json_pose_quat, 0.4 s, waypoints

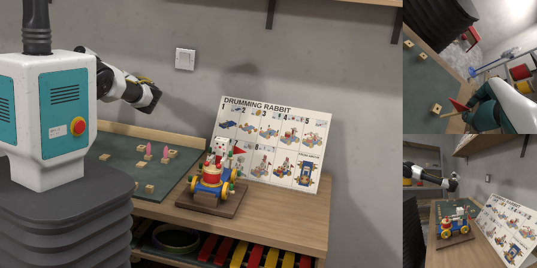R 409 -406 162, 25 11 -96, -20 98 6, 0, tips 15 37 124, 17 53 126, 6 45 63, -10 42 56, -22 42 51. Base. Camera -891 678 690, 51 -80 -32, -83 -56 9
{"arm": {"position": [0.409, -0.406, 0.162], "rotation": [0.130, -0.095, 0.986, 0.042], "gripper": 0.000, "thumb": [0.015, 0.037, 0.124], "index": [0.017, 0.053, 0.126], "middle": [0.006, 0.045, 0.063], "ring": [-0.010, 0.042, 0.056], "little": [-0.022, 0.042, 0.051]}, "base": [0.000, 0.000, 0.000]}

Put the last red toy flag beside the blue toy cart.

{"arm": {"position": [0.456, -0.440, 0.163], "rotation": [0.109, 0.113, 0.985, -0.068], "thumb": [0.016, 0.047, 0.121], "index": [0.018, 0.044, 0.122], "middle": [0.006, 0.044, 0.063], "little": [-0.021, 0.041, 0.052]}}
